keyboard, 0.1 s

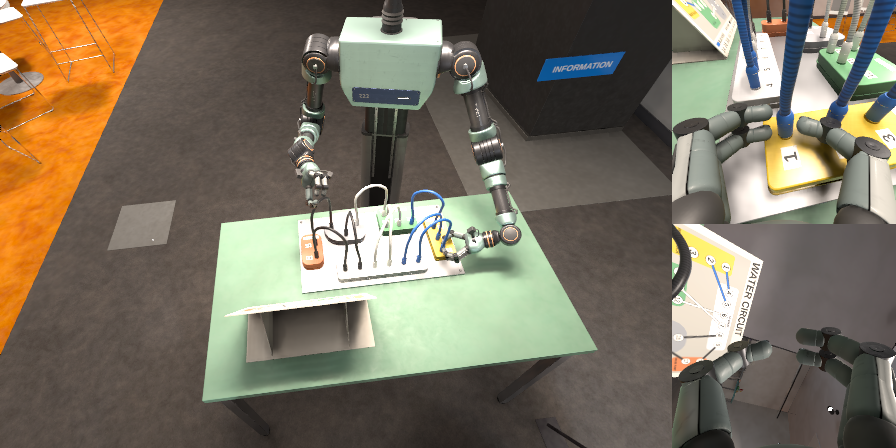R -86 823 745, 29 1 -96, 38 -92 10, 23, tips 0 -20 129, 12 19 131, -12 20 131. L 345 1127 767, -93 37 6, 9 6 99, 23, tips 0 21 129, 12 -19 130, -12 -19 130. Base. Camera 1188, -3 78 62, 100 4 0

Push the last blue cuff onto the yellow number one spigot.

L> d11 r5 s2
